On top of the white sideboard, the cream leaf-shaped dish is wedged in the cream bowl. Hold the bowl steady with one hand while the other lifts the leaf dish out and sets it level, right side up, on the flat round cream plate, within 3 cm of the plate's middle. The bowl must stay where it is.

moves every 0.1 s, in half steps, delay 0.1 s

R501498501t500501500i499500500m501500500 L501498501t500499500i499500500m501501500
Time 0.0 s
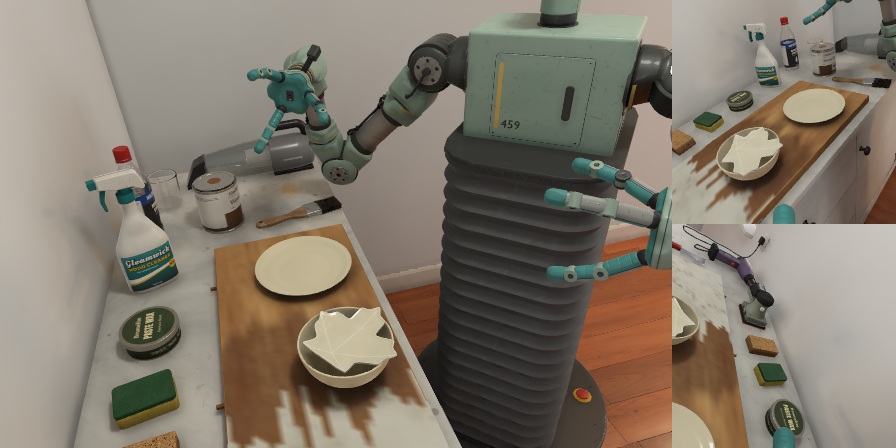C533 R467580468483507402402490516142t500418647i571541647m429541647e493642543 L563585379417507555550467580142t500582647i571459647m429459647e650628382

R502500490503498500500t500503501i496498502m504498502 L494502500500498497500t500495500i496503500m504503500
R504506472508498503500t500508503i490494504m510494504 L480508499499496493500t500494500i495503500m505503500
R506512451515496505500t500503501i496497502m504497502 L463516496498492489500t500492500i495503500m505503500
R507520431520494506500t500511503i486492504m514492504 L448524494496490484500t500490503i486508504m514508504
R509524421522492507500t500498499i503502499m497502499 L441530492495488480500t500499500i497501500m503501500
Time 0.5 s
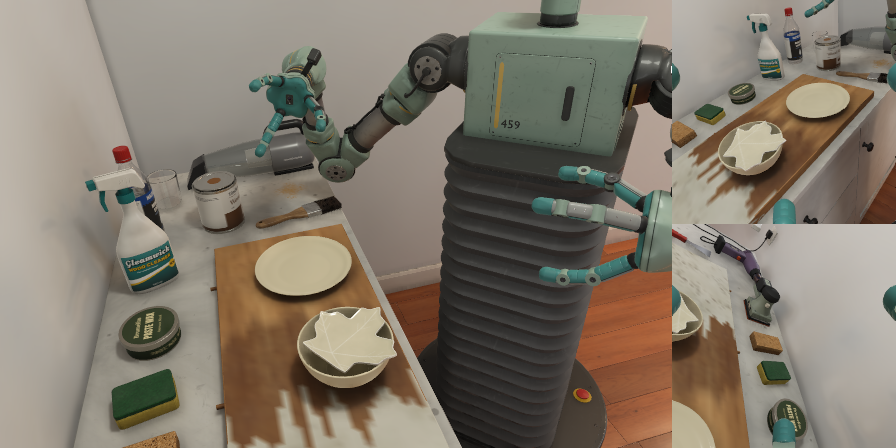C533 R468582462485513402402487513133t500424649i564537650m436537650e491640543 L559587378416511553546465581133t500574647i565463647m435463647e648628381

R512528416525492507500t500510502i487493502m513493502 L437532493495488477500t500494499i493504499m507504499
R512530416527492508500t500497497i507504496m493504496e444452478 L437534493495488477500t500494498i496503498m505502498
R515530416527492508500i505503496m495503496 L438534492495486477500t500492499i493504499m507504499
R516532417527492508500t500496497i507504496m493504496 L438536492497486479500t500492500i491505500m509505500
R519534417527492508500t500506500i496498500m504498500 L439536493497486479500t500492500i490505500m509506500
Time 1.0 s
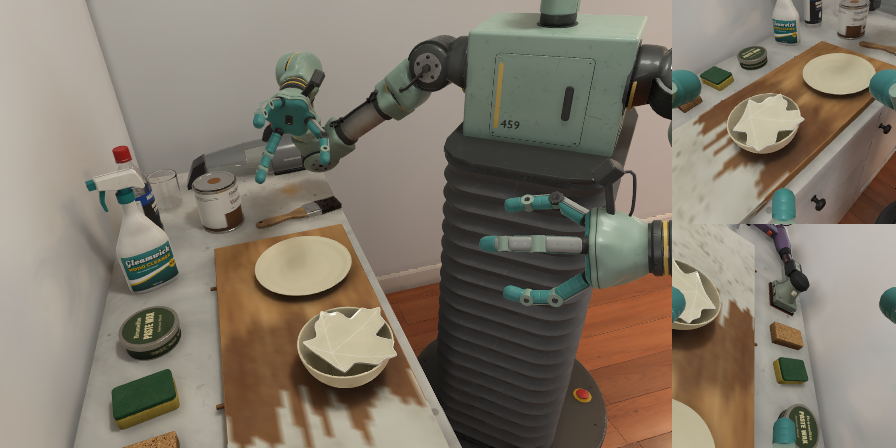C533 R470589443490530405402480504131t500426647i563537648m437537648e480630539 L544595376415527544532461586109t500564647i554469647m446469647e642624379

R520536419524492508500t500502500i499499499m501499499 L439538493497486479500t500493500i490505500m509506500
R520536419524492508500t500502499i501501499m499501499e453454440 L441538492495486477500t500493500i491505500m509505500e454486494
R522538420524492508500t500501500i501500500m499500500e459460429 L442540493495488477500t500493500i490506500m510505500
R525540420527492508500t500508501i492495502m508495502e462466418 L442540493495488477500t500493500i496503500m505502500
R527542423527492508500t500501501i497498501m503498501e471470410 L442542493497488479500t500492500i491506500m509505500
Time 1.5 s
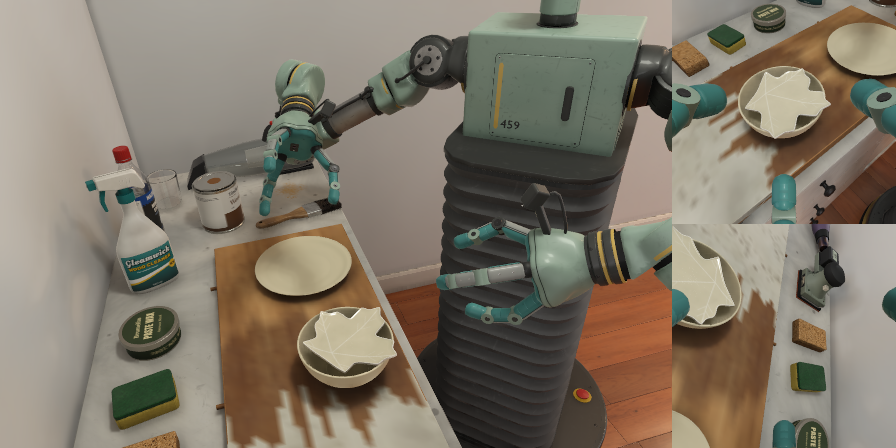C533 R474598425493547412403474494127t500430647i562536647m438536647e469619529 L531605374417542536517459589080t500552647i540477647m460477647e633621377

R530542423527492508500t500510501i485491502m515491502e478478406 L442542493497486479500t500489500i495503500m505503500
R533542426525492507500t500499499i501501498m499501498e486484405 L442542493495486477500t500488500i489506500m511507500
R534544428525492507500t500506500i493496500m507496500e493488403 L442542493495486477500t500488500i494503500m506504500
R534548431525490507500t500515500i482490499m518490499 L445544493495486477500t500488500i489506500m511507500
R537548431527490508500t500501500i498499500m502499500 L445544493497486479500t500488500i495503500m505503500
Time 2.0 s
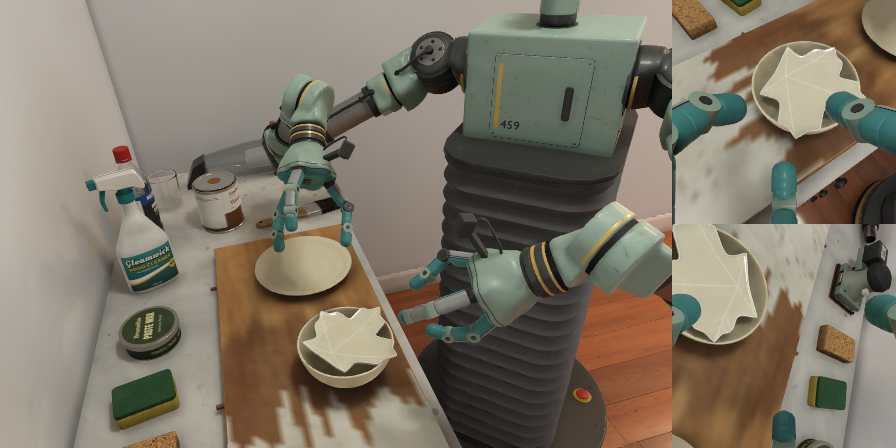C533 R480609409495563423406472483106t500438648i552530648m448530648e464614509 L518615372422557527502459591053t500536647i529483647m471483647e622618376

R540550434527492508500t500493499i508505498m492505498e499474414 L445546493495486480500t500495500i495503500m506503500
R541550435525492510500e498462418 L445546493494488479500t500495500i496503499m504502499
R539550442524492508500e499460428 L449542495495488480500t500493498i489506496m511506496
R536546451520492506500e503464435 L455538495497490481500t500486494i482511491m518510491
R531536460517494504500e505472444 L465530497496490484500t500497499i496502499m504502499
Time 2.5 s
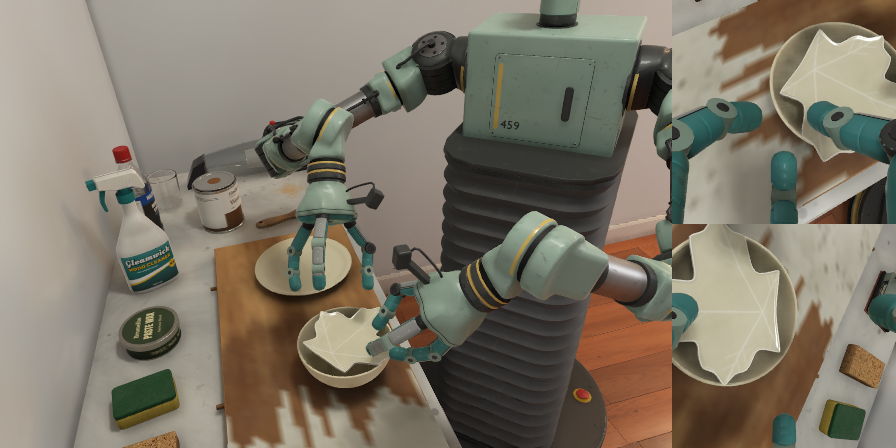C533 R488621395495577436409470471114t500435647i556533647m444533647e464608491 L505626370430569518487463592027t500523646i518489645m482490645e610613378

R525526471513496505500e505478458 L473524497498492489500t500504502i506496503m494496503
R516516482508498503500e506486468 L486514499i510494505
Re504494483 L494506500499498496500
R506500497 L501500501499500499500m497499501
L501496501
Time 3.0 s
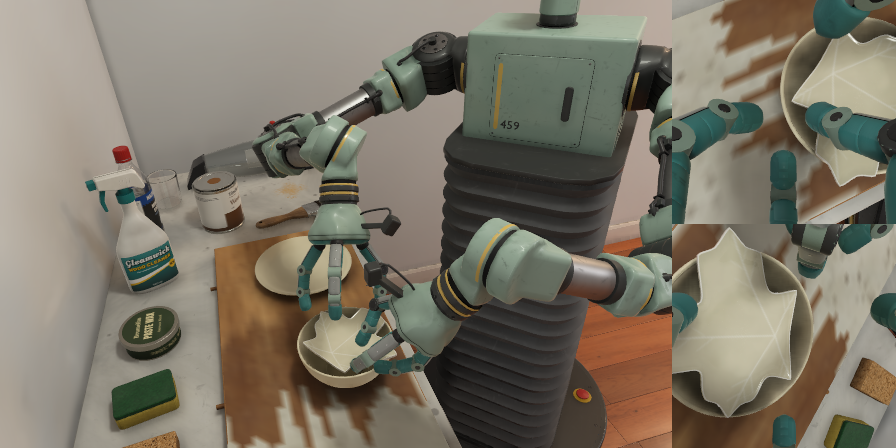C533 R491627390495581442410471467115t500435647i557533647m443533647e465603483 L501631369435574514480465592032t500524646i521488646m480488646e603611379

hold
hold
hold
L504496502
R504496502 L506494503
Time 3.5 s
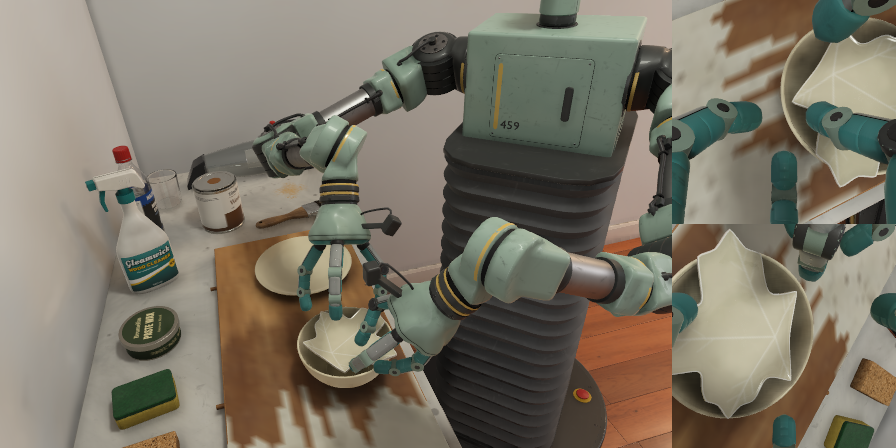C533 R492626390495581442410471467115t500435647i557533647m443533647e465603483 L500631369435574514481466592032t500524647i521488646m479488647e603611379

hold
R504494502
hold
hold
hold
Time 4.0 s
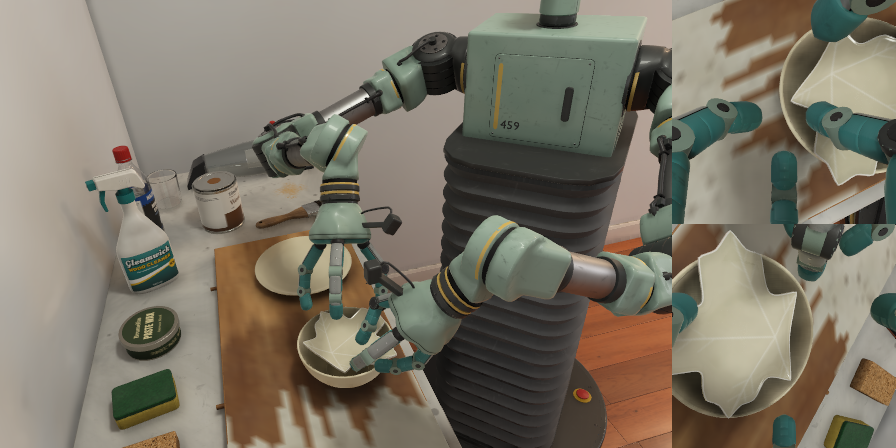C533 R492626390495581442410471467115t500435647i557533647m443533647e465603483 L501630369435574514481466592032t500524647i521488646m479488647e603611379

R504500499 L499510501t500495500i496503500m504502500
R503504497 L494524505
R504508496 L490538507t500498500i498501500m502501500
R503510497500502500500e500498497 L491544505t500497499i495503498m505503498
R503510497e499494499 L494544503t500499500i499500500m501500500
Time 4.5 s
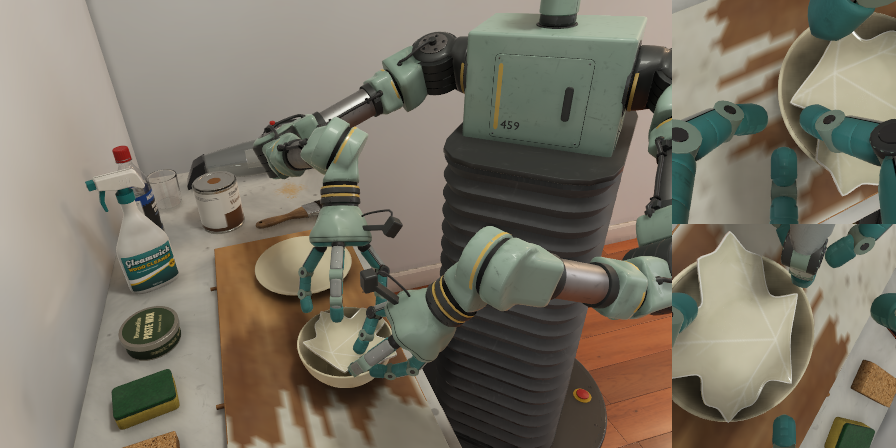C533 R492627390495581442410471467115t500435647i557533647m443533647e465604483 L499635370435574514481465592025t500520646i518490647m482490647e602612381

R503510497e499492499 L497540503t500496499i495503498m505503498
R503508497500502500500 L500530503t500493497i492504496m508505496
R503510497 L501522504t500501501i501500501m499500501
R503510497 L503516503
R504512499 L503510503t500500502i502499503m499499503
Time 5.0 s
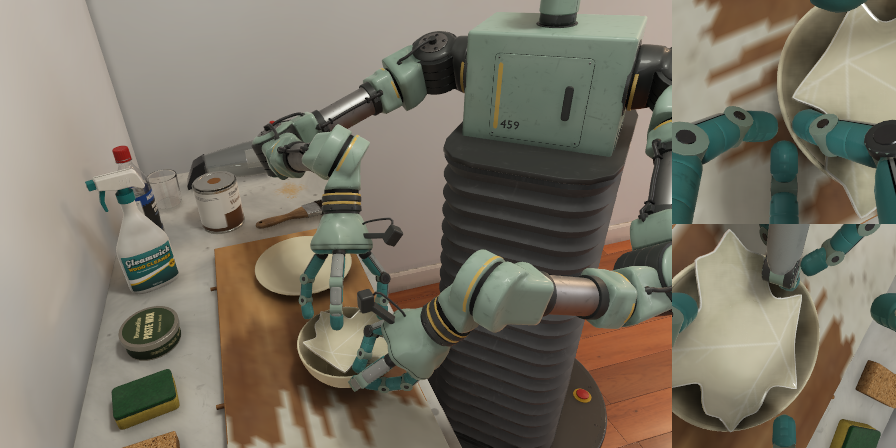C533 R492630389494581442410471468115t500435647i557533647m443533647e465603483 L498643370435574514481466592015t500516646i513493645m487493645e602616383

R503510500500502500500 Lt500496500i497501501m503501501
R503510500 L501500504t500494500i496502500m504502500
R503508500 Lt500499500i495503500m505503500
R503508500 L501498504i495503500m505503500
L501498504i495503500m505503500
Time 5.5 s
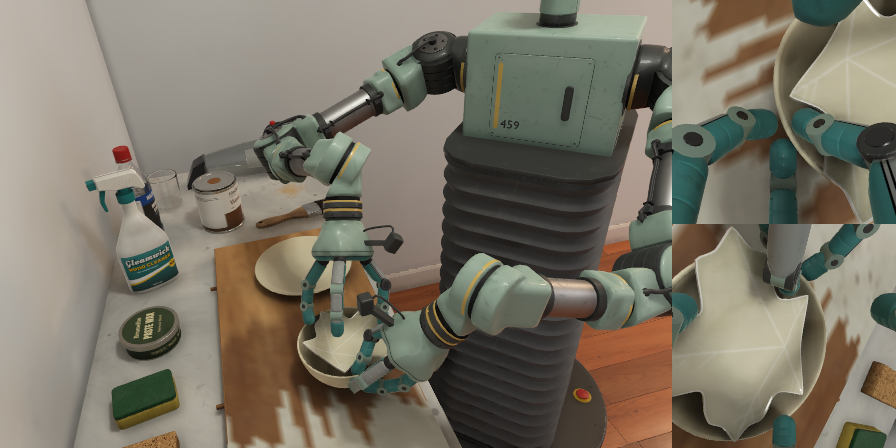C533 R492633389494581442409471469115t500435647i557533647m443533647e465604483 L498644370435574514481466592011t500515647i511494647m489493647e602617384

R503502500 Li495503499m505504499
Li495503500m505505499
L503496503t500496499i496502498m505505497
Lt500492497i493504495m508507494
Lt500491496i492504494m509507493
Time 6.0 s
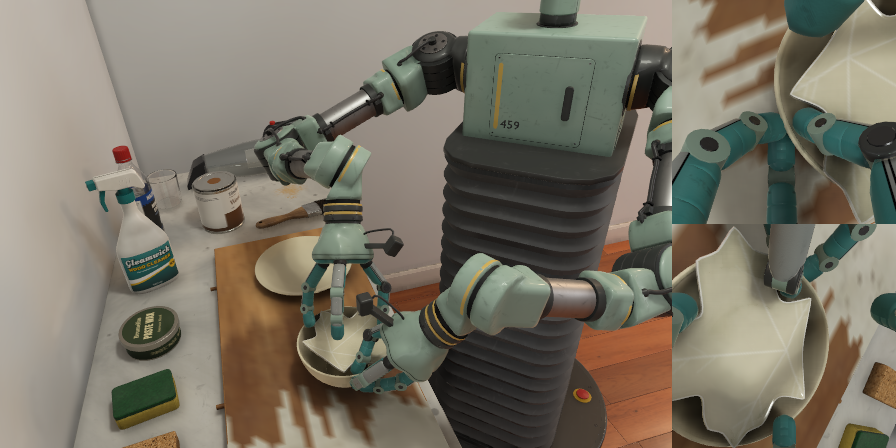C533 R492634388494581442409471469115t500435647i557533647m443533647e465605483 L498644371435574514481466592004t500514647i506497647m493495648e602617384

Li491504495m510506494
Lm509505495
hold
Li492504495
L506496500
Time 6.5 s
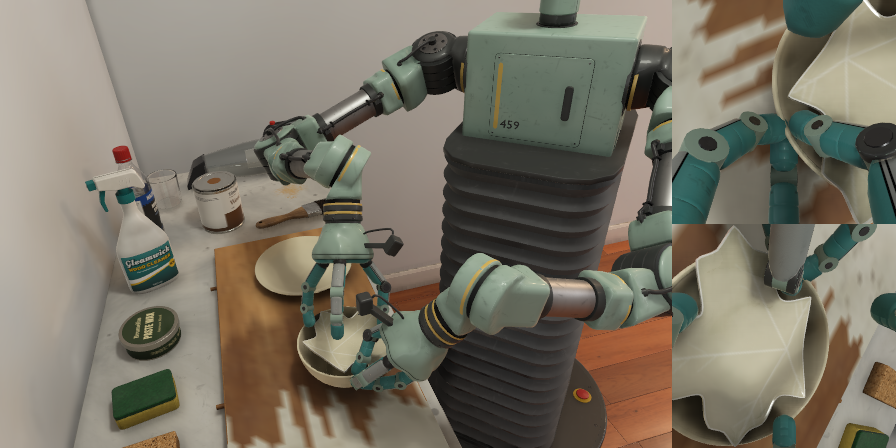C533 R492634389494581442409471469115t500435647i557533647m443533647e465605483 L498644371435574514481466592001t500513646i506498646m494496646e602617384

hold
hold
L504496499
hold
hold
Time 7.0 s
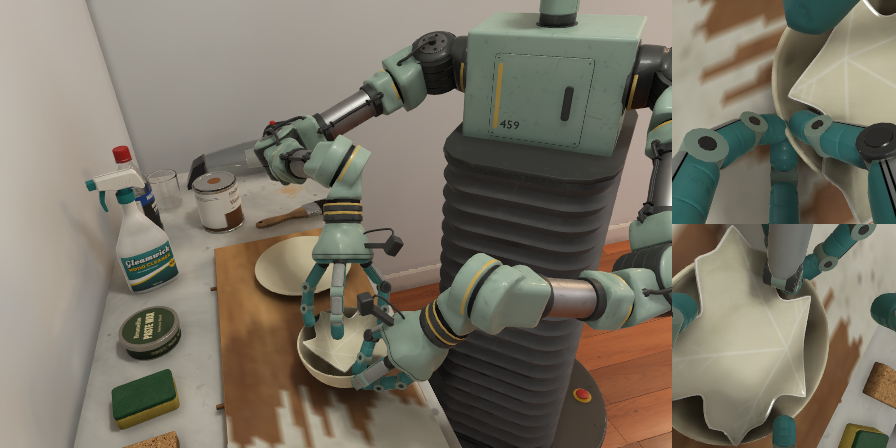C533 R492634388494581442409471469115t500435647i557533647m443533647e465605483 L498645371435574514481465592001t500513646i506498646m494497646e602617384

R502510496 Lt500493497
R502520490500502500500
R502526487
R502524490
R502518493
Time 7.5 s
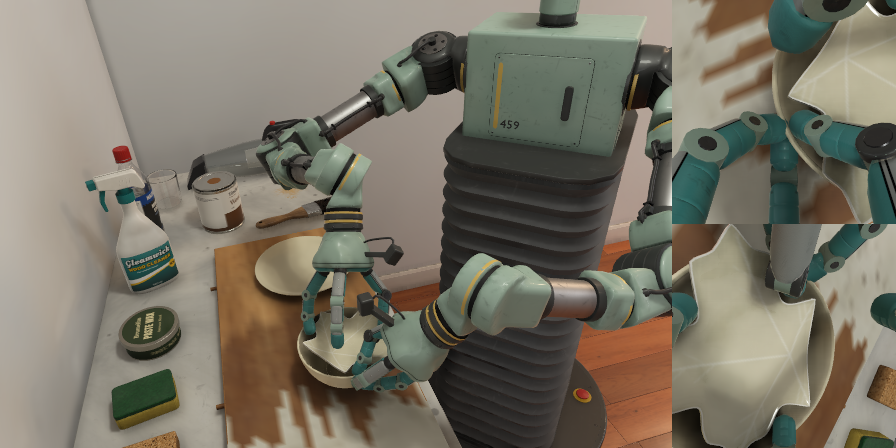C533 R492637387494581442409471470115t500434647i557533647m443533647e466606482 L498644371435574514481466592001t500513646i506498646m494497646e602617384

R503512494t500502500i496498500m504497500
R503506497i489494500m511493500
Ri489494500m500499500
Rt500501500i490494500
Rt500504500i498499500m505496501
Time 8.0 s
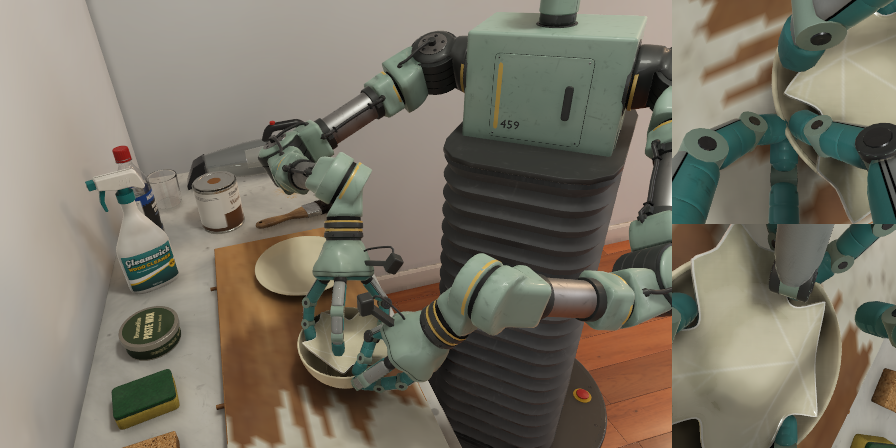C533 R492640386494581442409471470106t500435647i547528646m446533646e467608482 L498644371435574514481466592001t500513646i506498646m494497646e602617384

R503498503t500509501i494496500m514490501
R503496503t500515501i488493499m521486500
R502490509499500501500t500515501i487492499
R504484513t500519500i487492498m521483498
R506478521i493495499m518480498
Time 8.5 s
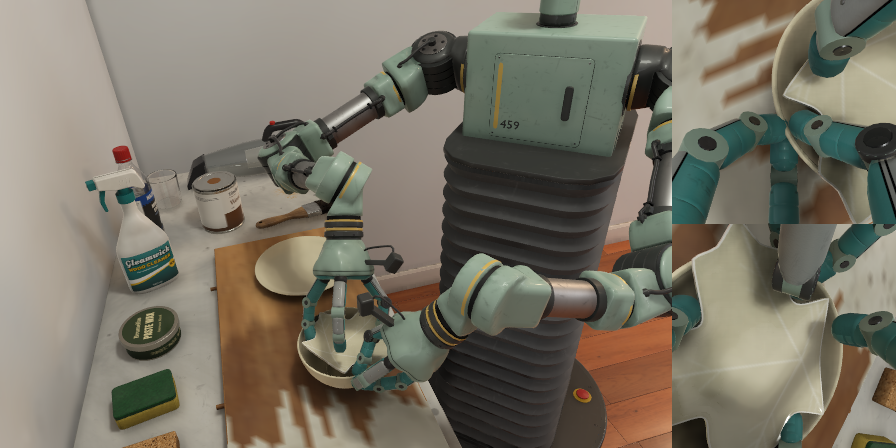C533 R492639387494581442409471470092t500437647i534520646m452535647e467608482 L498644371435574514481466592001t500513646i506498646m494497646e602617384

R507472529t500518499i496498499m516479498
R507466537m514478498
R507464543
R507464540m514477498
R507468534
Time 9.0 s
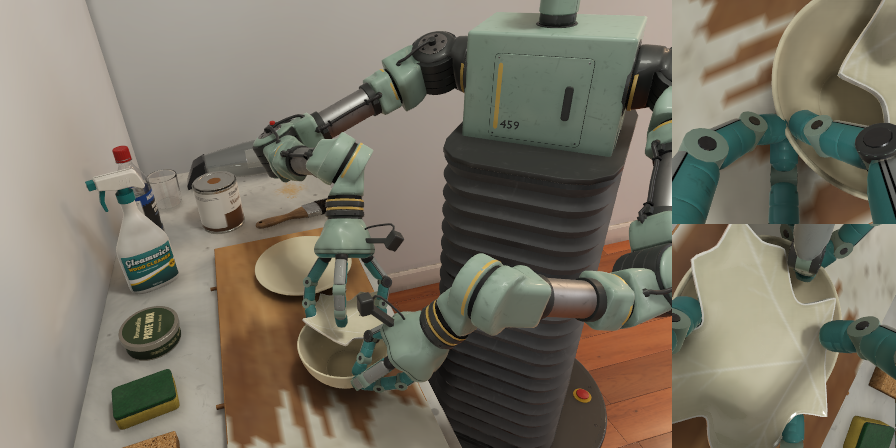C533 R492634394493581442409471470087t500438646i528517645m453535646e464605487 L498644371435574514481466592001t500512646i506498646m494496646e602617384

R506478521
Rm514476498
hold
hold
R493494522500496500500
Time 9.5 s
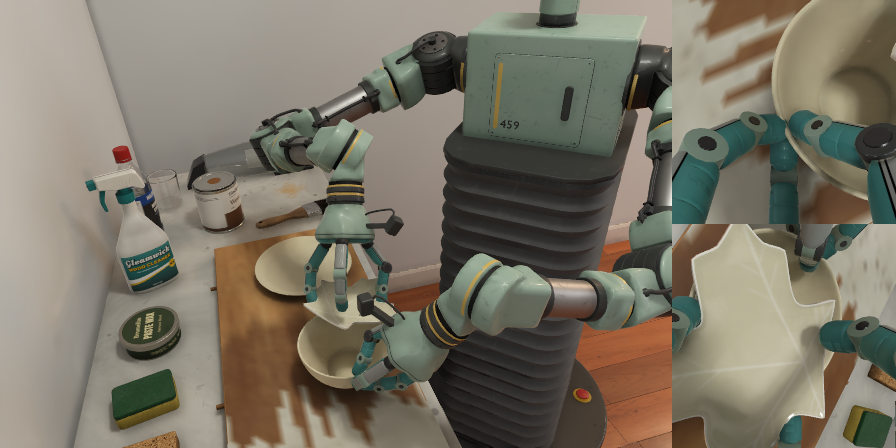C533 R493631397493581442409471470087t500438646i528517645m451534646e463602489 L498644371435574514481466592001t500512646i506497646m494496646e602617384

R484492550500492500500e488500555
R468492584500488500500e482496595
R460494607500486500500
R454500621500484500500
R452504625500482500500m514477498
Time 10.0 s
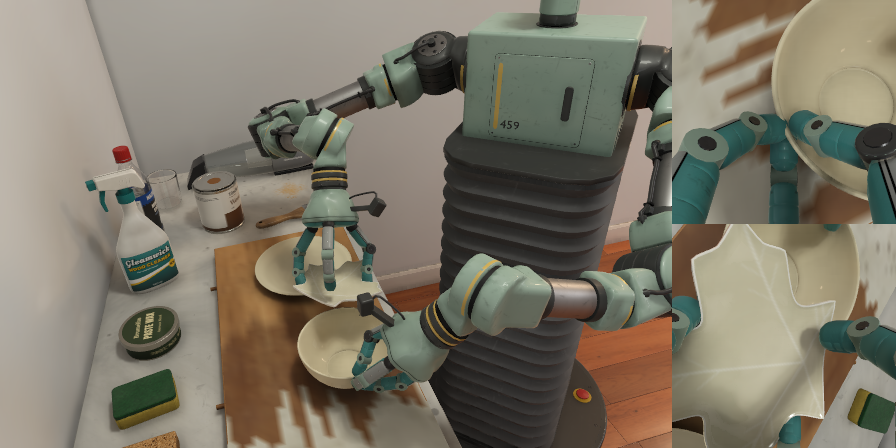C533 R487630411497581441412471463087t500438646i528517645m451533646e460602504 L498644370435574514481466592001t500512646i506497646m494496646e602617384

R452512625500482500500
R454518624501482501500
R454526621501482501500
R457534616500482500500
R460542602500484500500
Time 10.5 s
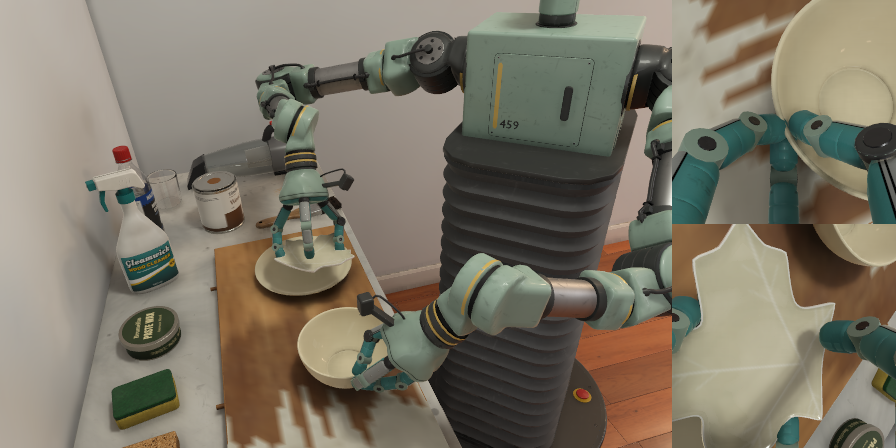C533 R476635438505581442418471452088t500438646i528517645m449533646e461590539 L498644371435574514481466592001t500512646i506497646m494496646e602617384

R468548584500486500500
R479548557500488500500
R487542533
R497526514
hold
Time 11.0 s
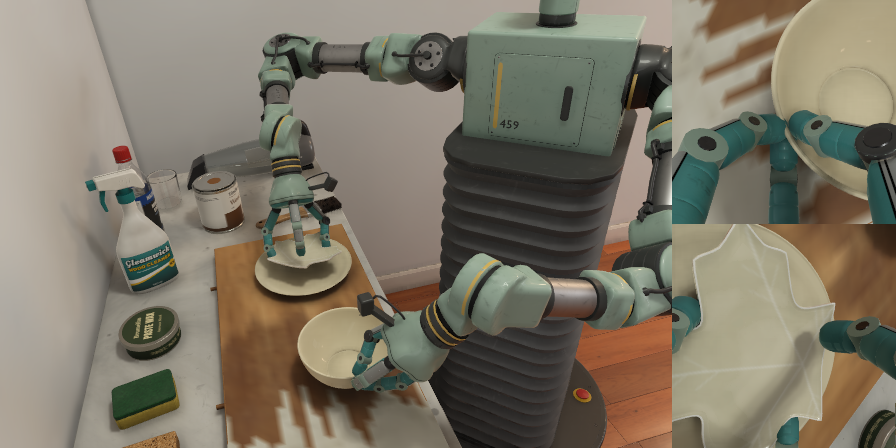C533 R470645452511581442422471445088t500438646i528517645m449533646e465576554 L498644371435574514481465592001t500512646i506497646m494496646e602617384

R503500503
hold
hold
R503502500
R504508499
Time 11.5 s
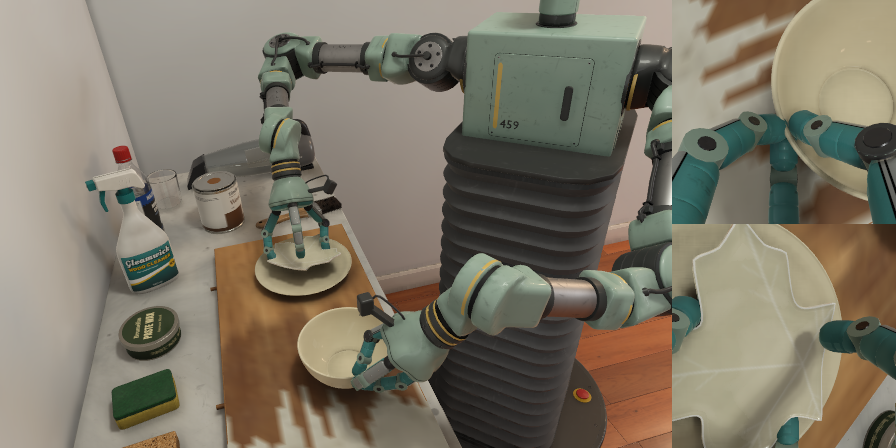C533 R470646453511581442422471444088t500438646i528517645m449533646e465576554 L498644371435574514481466592001t500512646i506497646m494496646e602617384

R506512497
R504514499
R504512499
R503510500t501513500m515487499 Lt500495498i494503497m507504496
R503504500t500505500m504494500 Lt500498499i498501499m502501499
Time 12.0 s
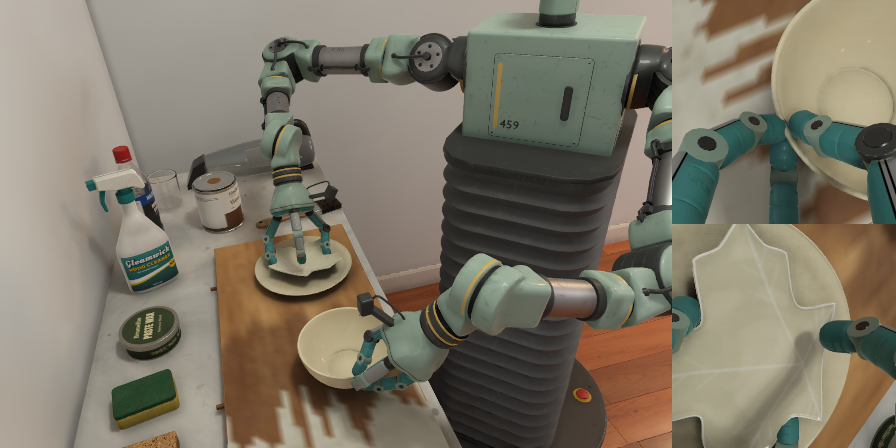C533 R470650452511581442422471444088t500438646i528517645m449533646e465578553 L498644371435574514481466592001t500512646i506497646m494496646e602617384

R503502500t500499500i501500500m499500500 L504496499t500501500i501500500m499500500
Rt500498500i502501500m497500500 Lt500502500i502499500m498499500
R503500500t500497500i503502500m497500500 L503496497t500503500i503499500m497499500
Rt500496500i504503500m497501500 L504496496t500504500i504498500m497498500
R504500502t500491500i519511501m490504500 L504494496t500512500i513492500m488493500
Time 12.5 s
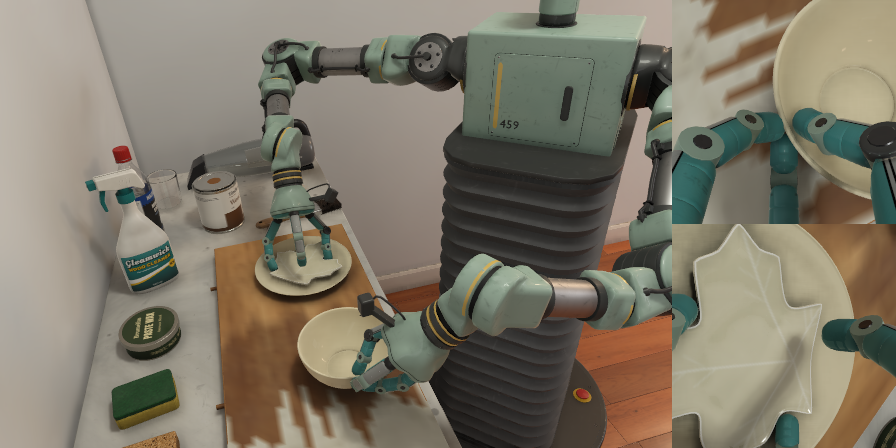C533 R470651452511581442422471444094t500434646i530518645m446534646e465579552 L498644370435574514481466592007t500516647i508496646m491495647e602617383

Rt500493501i526515502m491503501 L504490496t500519500i519488500m481489500
R503498500t500503500i516509501m501497500 L506484495t500518500i520488501m480489500
R504496502t500497500i514507500m497499500 L506476492t500510500
R501492501t500488499i515508500m489503500 L506464492i507496500
R503478503t500486500i516509500m484506499 L509450492e493476490
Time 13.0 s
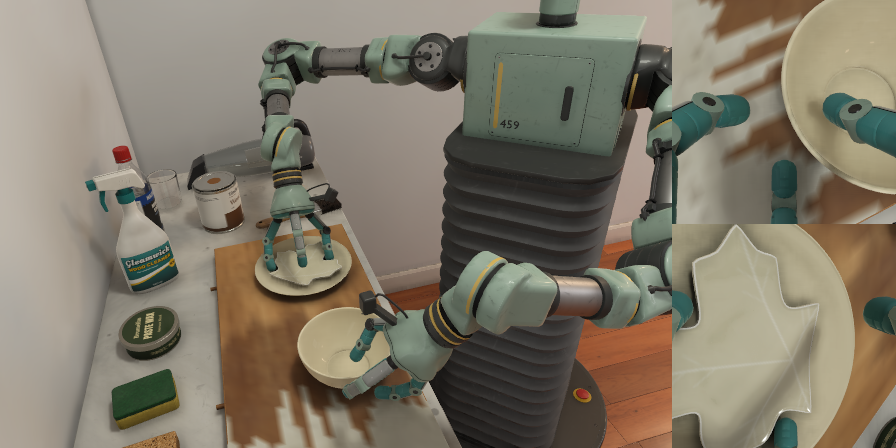C533 R470650452511581443422471444120t500430647i555532647m440536647e465579552 L499642369435574514481466592053t500536647i529483647m470483647e602616383

R503464503t500490500m486506498 L514436492m499499500
R501442501t500494499m487507496 L529426493
R503424500t500501500m495503498 L546422493
R503408500t500504500m504499501 L565426497
R504404502m508496501 L578434499
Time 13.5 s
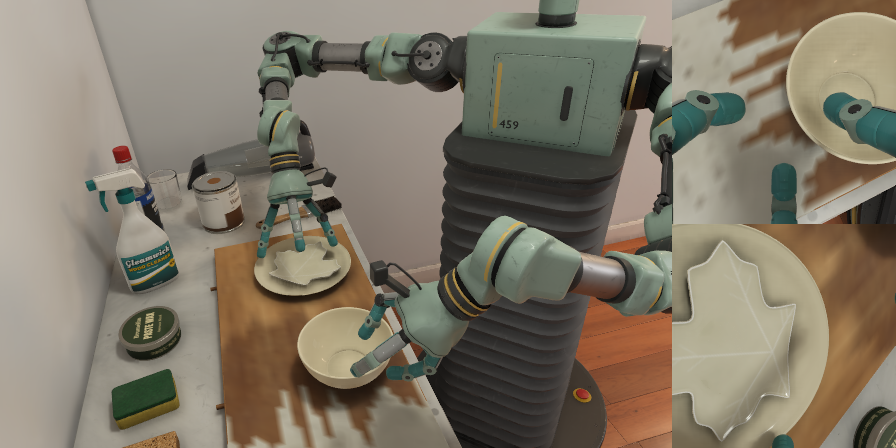C533 R470640452511581442422471444142t500418646i569540647m424543645e466575554 L504628367435574514480466592056t500536647i531482646m469482647e605610378

R504408502m506497501 L581448502
R504418502 L576460503e553498481
R503438500 L562474505
R503456500 L547484503
R503474500 L527490503
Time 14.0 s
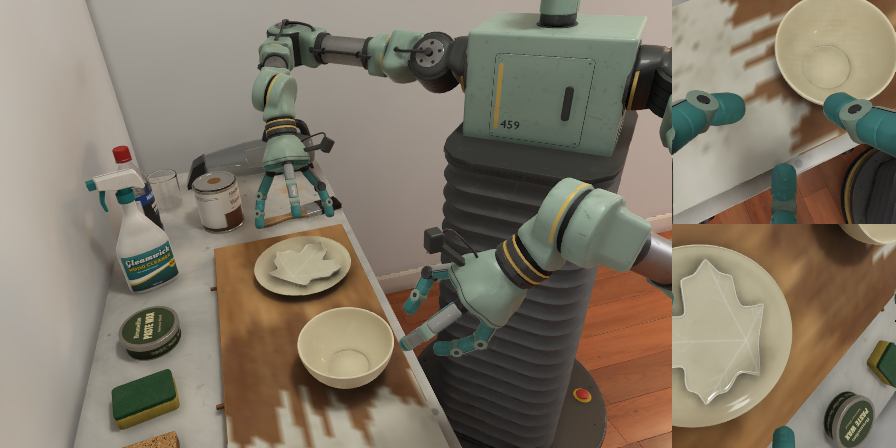C533 R471623452511581443422471444142t500421646i569540647m431540647e467569556 L519619367435574514480466592056t500536647i531482646m469482647e618608373

hold
hold
hold
hold
hold
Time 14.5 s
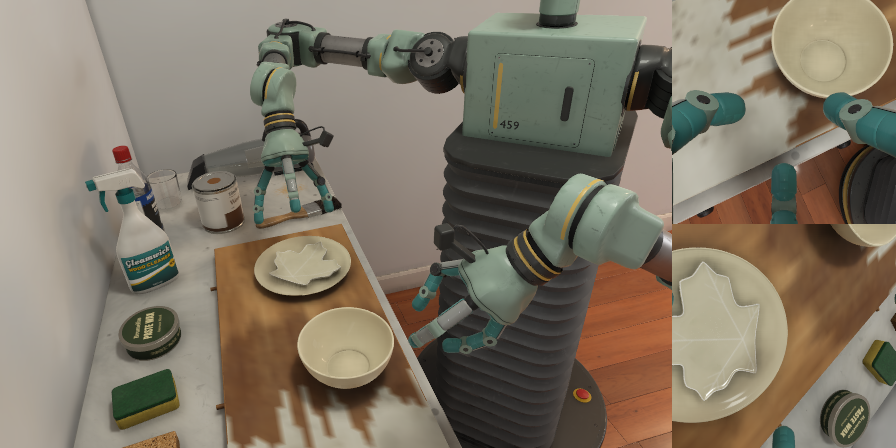C533 R471621452511581442422471444142t500421646i569540647m431540647e467569557 L521618367435574514481466592056t500536647i531482646m469482647e620608372

hold
hold
hold
hold
hold
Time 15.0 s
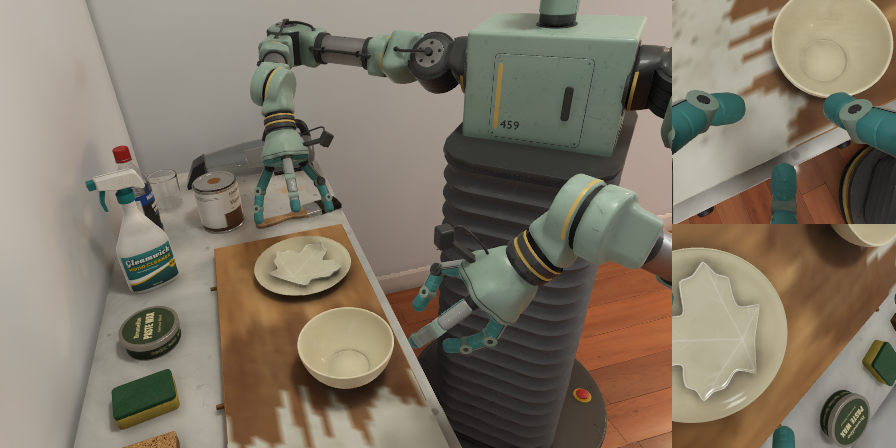C533 R471621452511581442422471444142t500421646i569540647m431540647e467569556 L521618367435574514481466592056t500536647i531482646m469482647e620608372

hold
hold
hold
hold
hold
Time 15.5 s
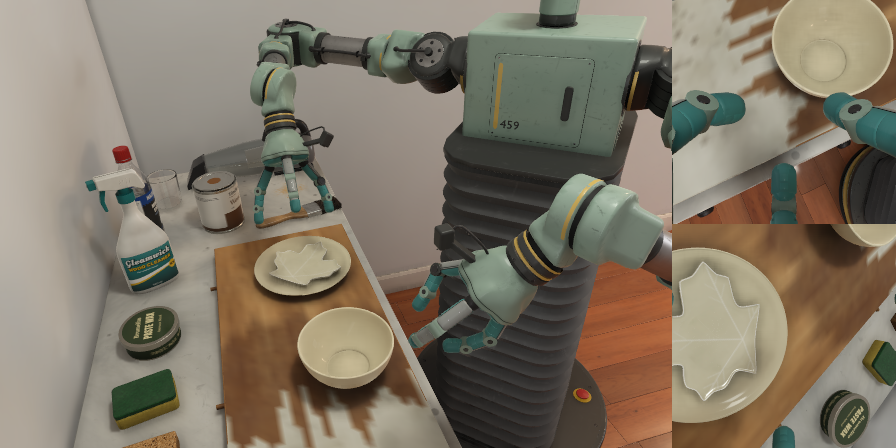C533 R471621452511581442422471444142t500421646i569540647m431540647e467569557 L521618367435574514481466592056t500536647i531482646m469482647e620608372

hold
hold
hold
hold
hold
